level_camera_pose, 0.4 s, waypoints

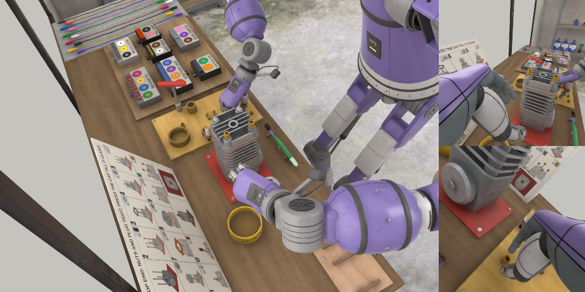R -43 868 751, -3 100 -2, -75 -4 -66, 11, tips 15 28 124, 15 65 126, 7 43 74, -10 40 66. L 14 677 406, 15 78 60, 91 13 -40, 49, tips 15 -15 124, 24 -78 126, 6 -79 125, -10 -41 66. Base. Camera 891, -9 80 59, 99 11 0
R489717438497600498425496434011t500500500i500500500m500500500r500500500 L503669351515578560591513460049t500500500i500500500m500500500r500500500 B500500500

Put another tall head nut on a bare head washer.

R489719438496600498425496434008t500503500i500497500m499500499 Lt500501500r500500499
